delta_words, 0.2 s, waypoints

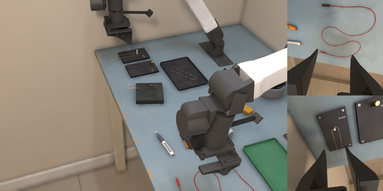R -66 686 1167, 1 100 0, 26 0 -97, 45. L 186 656 514, -10 99 2, 34 5 -94, 75. Camera 771, 0 65 76, 100 1 0

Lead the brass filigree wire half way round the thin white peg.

R right 17 up 19 away 1 tipaway 0 close 1 L right 0
